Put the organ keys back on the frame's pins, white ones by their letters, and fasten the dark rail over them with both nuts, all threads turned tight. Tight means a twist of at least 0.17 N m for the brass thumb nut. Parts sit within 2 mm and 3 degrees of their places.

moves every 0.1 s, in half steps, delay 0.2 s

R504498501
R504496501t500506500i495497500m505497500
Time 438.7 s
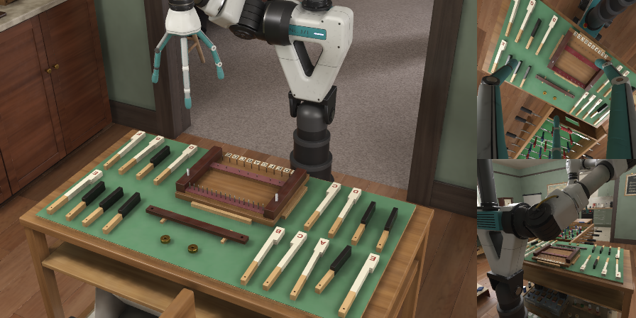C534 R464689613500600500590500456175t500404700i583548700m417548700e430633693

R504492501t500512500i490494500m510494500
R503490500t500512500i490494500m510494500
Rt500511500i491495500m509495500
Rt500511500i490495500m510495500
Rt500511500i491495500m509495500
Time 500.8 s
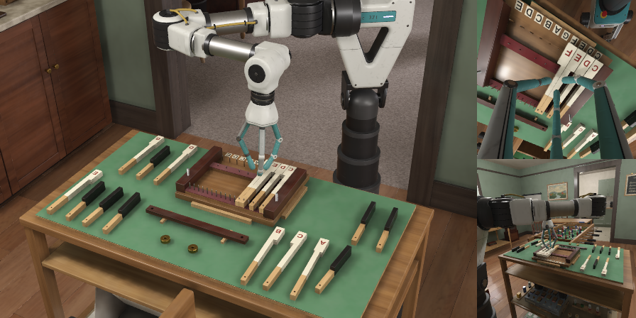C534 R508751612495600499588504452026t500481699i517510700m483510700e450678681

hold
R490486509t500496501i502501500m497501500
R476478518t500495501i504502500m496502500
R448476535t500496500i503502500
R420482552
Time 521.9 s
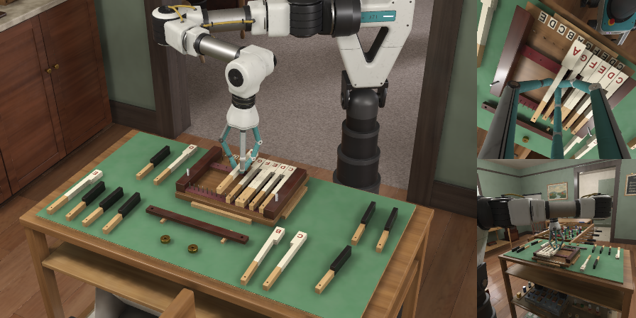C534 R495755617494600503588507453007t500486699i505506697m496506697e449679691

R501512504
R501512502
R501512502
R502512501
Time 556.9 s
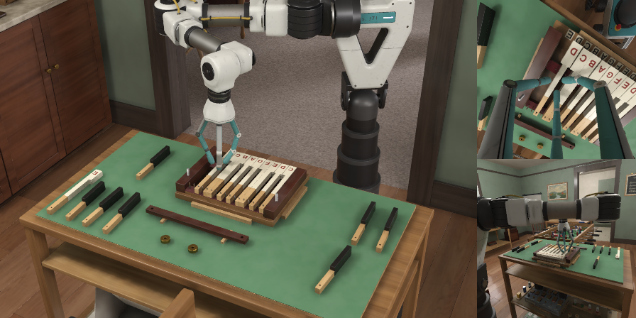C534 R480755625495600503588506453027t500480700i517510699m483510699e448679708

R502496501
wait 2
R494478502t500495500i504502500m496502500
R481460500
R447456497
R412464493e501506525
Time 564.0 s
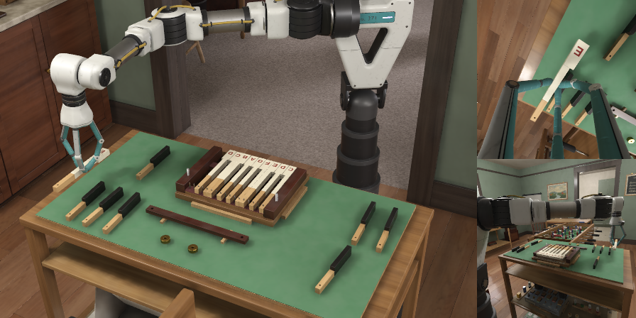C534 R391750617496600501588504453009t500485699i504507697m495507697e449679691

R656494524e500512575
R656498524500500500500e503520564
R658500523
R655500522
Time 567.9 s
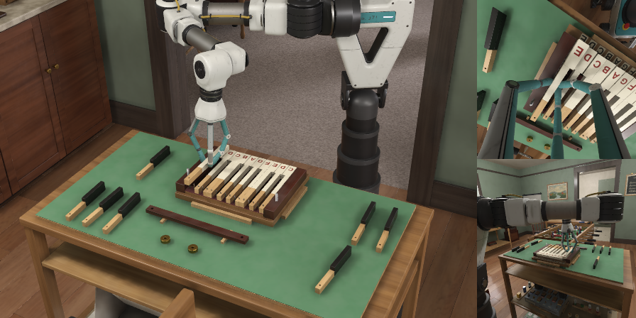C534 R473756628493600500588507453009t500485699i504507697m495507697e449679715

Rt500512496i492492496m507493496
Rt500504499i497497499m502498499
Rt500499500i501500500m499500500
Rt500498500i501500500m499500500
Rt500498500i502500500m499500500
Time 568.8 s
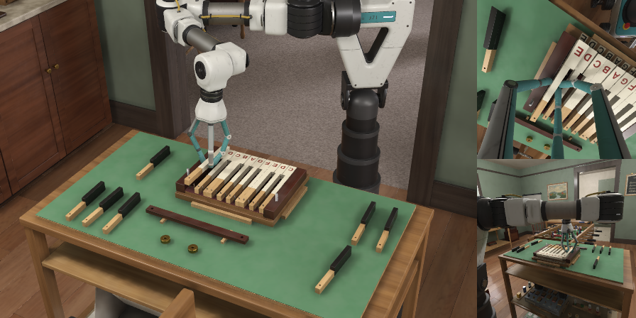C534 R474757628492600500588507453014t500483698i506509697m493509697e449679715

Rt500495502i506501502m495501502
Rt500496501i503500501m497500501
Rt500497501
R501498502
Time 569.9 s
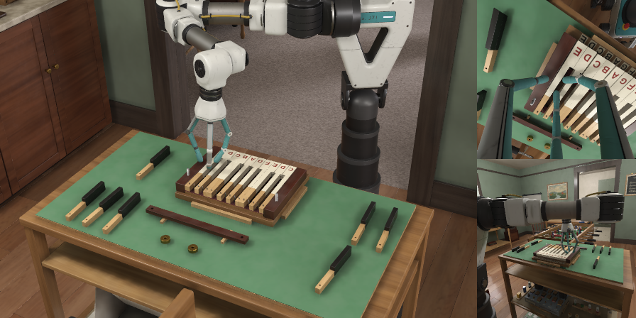C534 R473755628493600500588507453033t500474700i518511699m482511699e449679715

hold
R502490501
hold
hold
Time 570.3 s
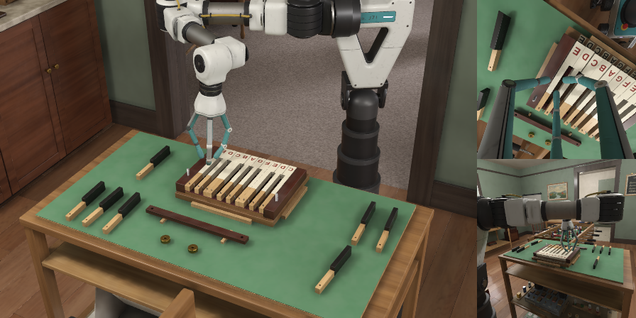C534 R473752628493600500588507453030t500478700i518511699m482511699e449679715

hold
R515484495t500498500i502501501m498501501
R533474486
R564474470m498501500
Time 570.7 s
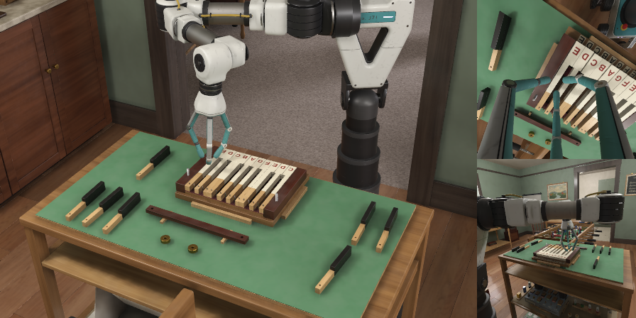C534 R473752628493600500588507453030t500478700i519511699m482511699e449679715

R592482453500498500500i501500500
R616490442501498498500
R630494433
R638496431
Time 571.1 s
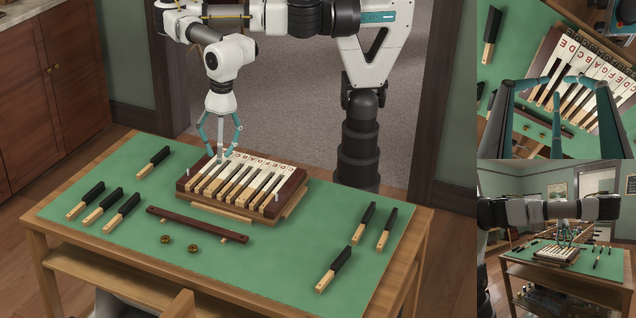C534 R483748623493600500588507454034t500476700i520512700m480512699e448679707

R639498428
R639498428499498498500
R640498430e539498354
R640498430
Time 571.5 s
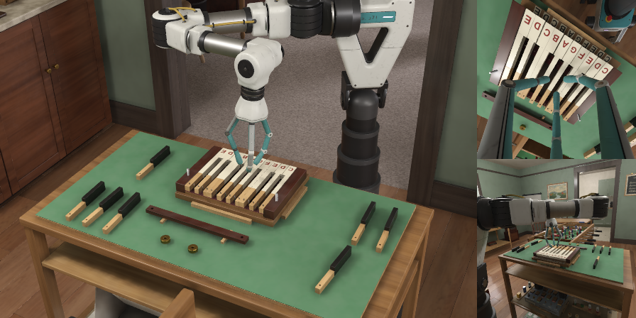C534 R503748612493600501589506454035t500477700i521512700m479512699e450679685

R640496430499500498500
R639496428499500498500
R640498430
R640498430499498496500
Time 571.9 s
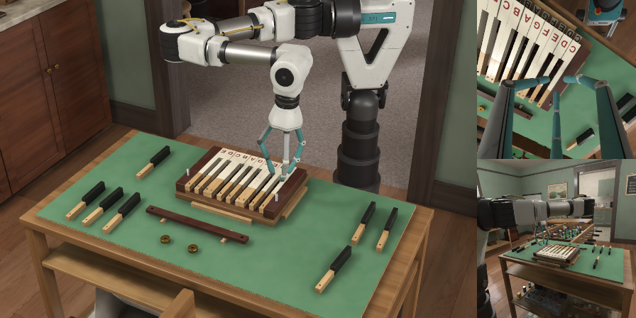C534 R525748600494600501589506455035t500477700i521512700m479512699e457679660

R640498430
R640498430e598498390
R640498430
R640496430499498498500
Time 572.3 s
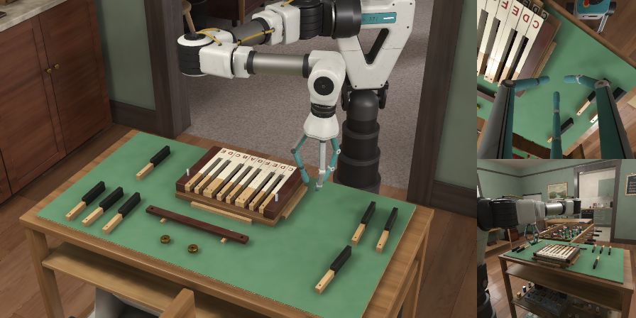C534 R546748589495600501589505455035t500477700i521512700m479512699e471679639

R639498428
R637498429
R634504432e617502431
R620516440499500496500
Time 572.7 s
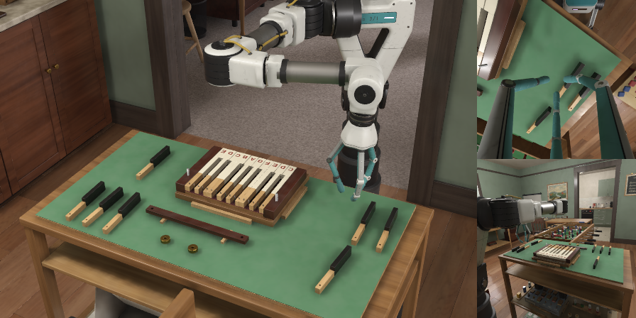C534 R567748577496600502590505456035t500477700i521512700m479512699e488678623

R600532451
R567546467
R538552482
R515542495
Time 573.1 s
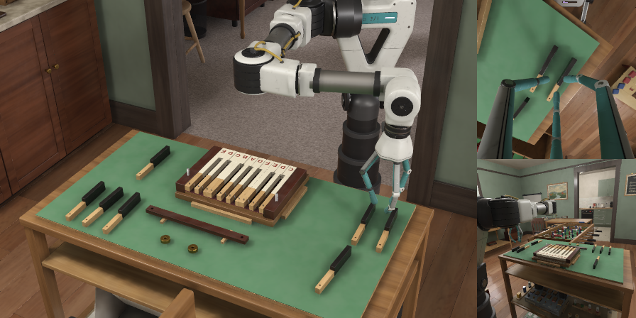C534 R585751568497600502590504456035t500477700i521512700m479512699e506679613

R506526500
hold
hold
hold
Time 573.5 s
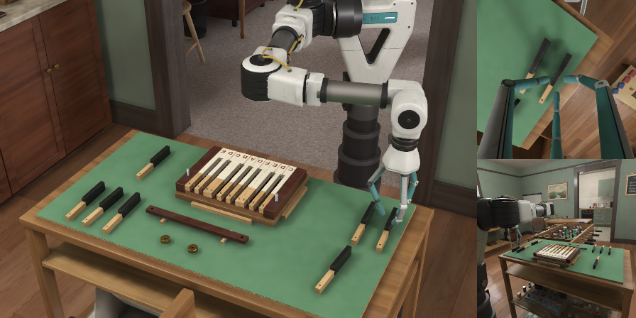C534 R588758566497600502590503456035t500477700i521512700m479512699e511683611

hold
R501518502500498500500
R501534502t500501500i499499500
R501542502m501499500
R501536502t500503500i497498500m502499500
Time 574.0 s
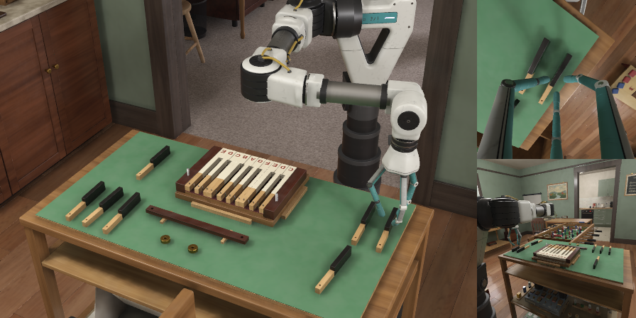C534 R588759566497600501590503456035t500477700i521512700m479512699e511684611

R501526502t500505500i495497500m504498500
Rt500505500i495497500m504498500
R502506501t500504500m504498500
Rt500504499i495497498m504498499
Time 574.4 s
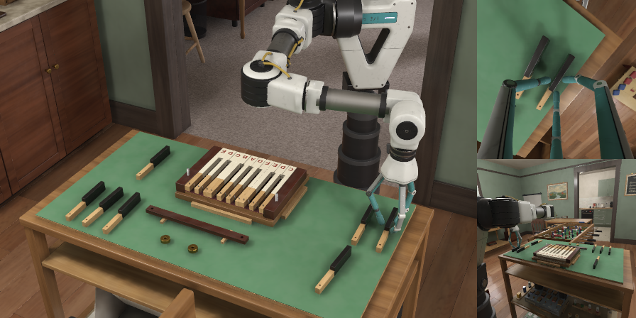C534 R588765566497600502590503457028t500480700i518510700m482511699e511687611

Rt500501500i499500500m502499500
Ri497499500m501499500
Ri501500500m503498500
hold
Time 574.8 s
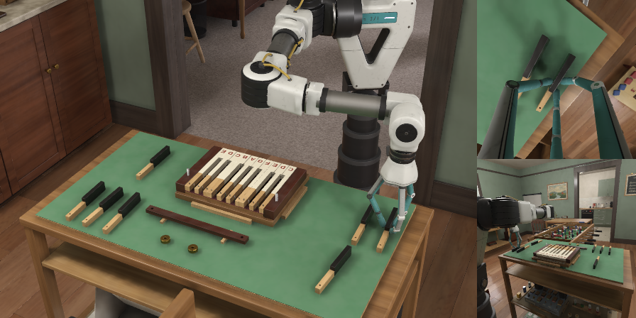C534 R588766566497600501590503457019t500484699i513508699m486508699e511688611

Rm503498500
Rm503498500
R501498502t500505499i495497499m504497499
Rt500511497i488493496m510493496
Rt500516494i482490493m516490492
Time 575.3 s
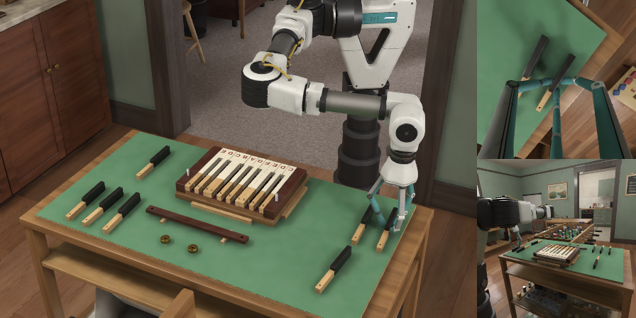C534 R588766566497600501590503457017t500484700i514508699m489507699e511688611

Ri487490494m515489493
Rt500516494i488490494m513489494
hold
hold
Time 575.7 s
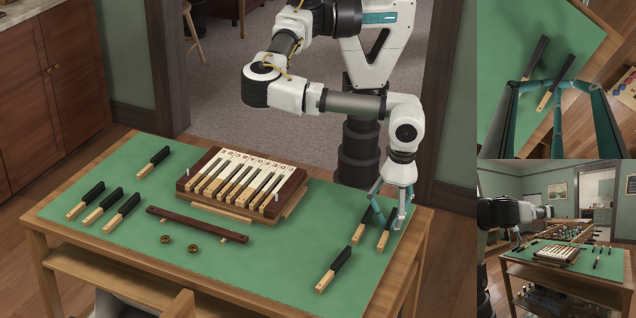C534 R588766566497600501590503457007t500486699i505506697m496506697e511688611

R501474504
R501450504e496470499
R494416506
R482396510501502502500
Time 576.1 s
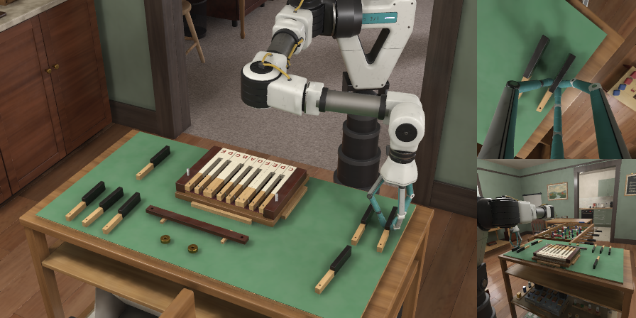C534 R588765566497600502590503457007t500486699i505506697m496506697e511688611

R455394522
R428404537
R399434547501502502500
R381462555
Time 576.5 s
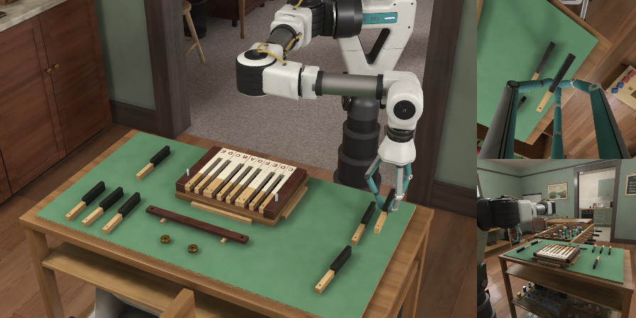C534 R584750568497600501590503456007t500486699i505506697m496506697e508680612

R370484561503502503500e388492570
R366494562503502503500e385494581
R366496562
R367496564502502501500
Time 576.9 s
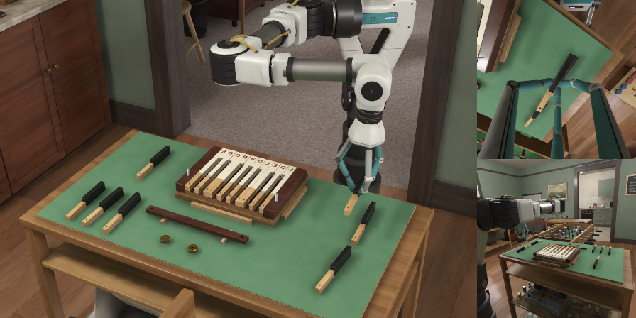C534 R566744576496600501589504455007t500486699i505506697m496506697e492677620

R367496564502502501500
R365498564503504503500
R366498562
R370498561
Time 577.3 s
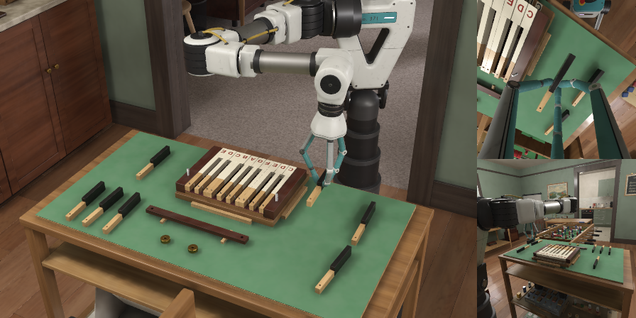C534 R545744585496600502589505454007t500486699i505506697m496506697e475677635

R381500555
R396506551501502502500
R426518537
R455530524
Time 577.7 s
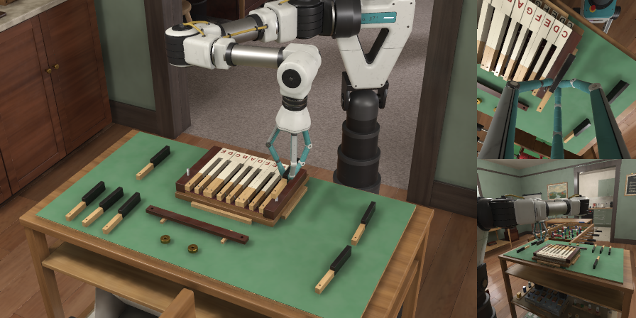C534 R524744594495600503588506453007t500486699i505506697m496506697e462678652

R479528513
R493520504
R499510502501500502500
hold
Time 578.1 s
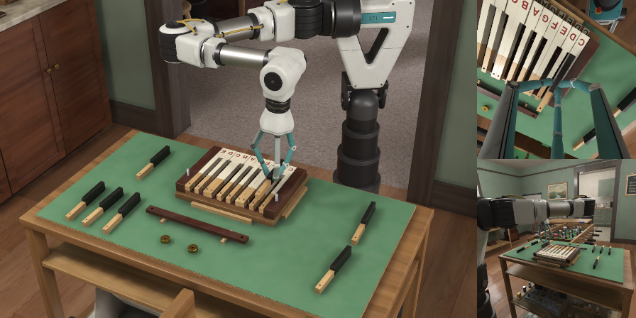C534 R516748598495600503588506453007t500486699i505506697m496506697e457679661

hold
hold
hold
R503500503
R501504504
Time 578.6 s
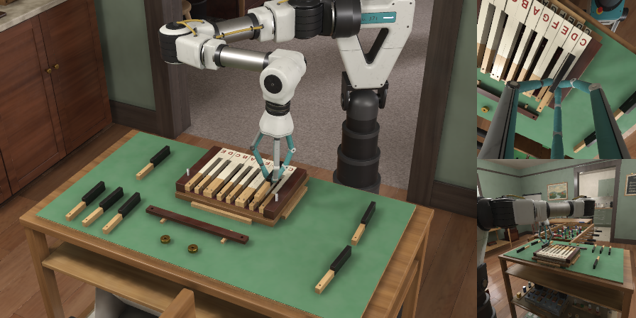C534 R516750598494600504588507453007t500486699i505506697m496506697e457680661

R501508504498502501500
R501512504498502499500
R501514504
R503514503
R503514503t500515495m512488493
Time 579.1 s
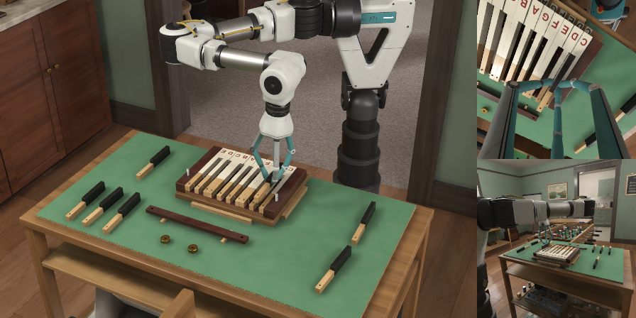C534 R516751598494600503588507452007t500486699i505506697m496506697e457680662

R502512501e497496505
R502512501
R502512501
R501514504
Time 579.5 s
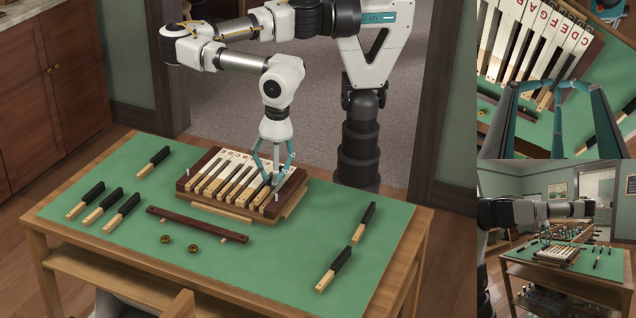C534 R516754598495600503588506452007t500486699i505506697m496506697e457681662

R501512502
R503508503
R502504501
hold
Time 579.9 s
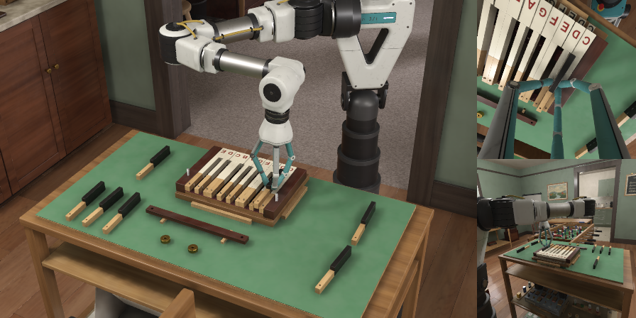C534 R516756598495600503588506452007t500486699i505506697m496506697e456681662

hold
Rt500511497i492493497m508491496
Rt500503499i498498499m502497499
Rt500499500i501500500m499500500
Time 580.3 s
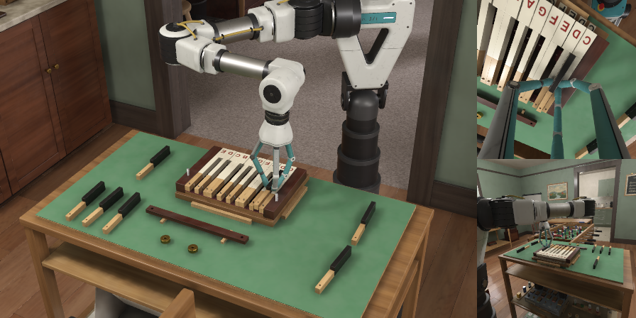C534 R516756598495600503588506452007t500486699i505506697m496506697e456681662

Rt500499500i501500500m499501500
Rt500498500i502501500m498501500
Rt500498500i502501500m498501500
Rt500495500i507503501m492503501
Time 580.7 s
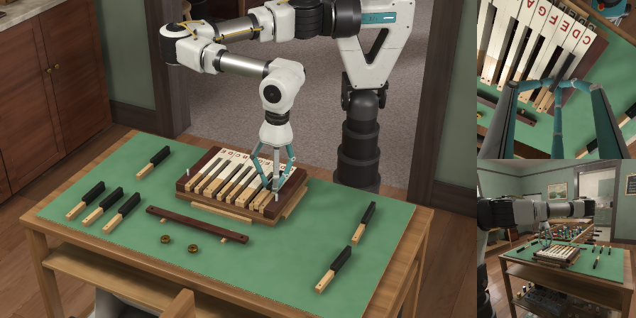C534 R516756598495600503588506452010t500484699i506507697m495508697e457681662

Rt500494501i510503502m488503502
Rt500494500i512503502m487503502
Rt500499500i511503502m488503502
R503498503t500502500i510502502m490502502
